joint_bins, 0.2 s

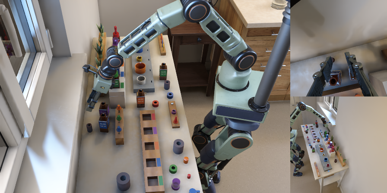R joints -31 38 -10 93 6 23 3, 637 250 142, 43 12 -89, 28 -96 1, 40. Torso joints 403. Base. Camera 200 1086 1067, 16 -70 -69, -97 -22 0

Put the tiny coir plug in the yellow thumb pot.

117 145 125 122 129 116 139 74 128 128 128 128
